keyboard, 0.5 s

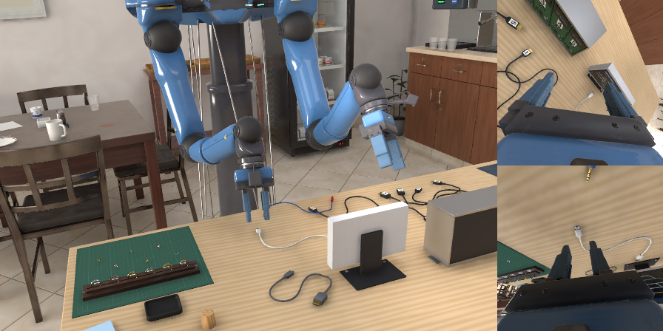R -8 516 995, 5 91 -42, 99 0 13, 36. L 318 379 966, 18 82 -54, -55 -38 -75, 94. Camera 566, -2 35 94, 100 6 0

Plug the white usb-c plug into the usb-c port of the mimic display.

R> d1 f26 s2 x12
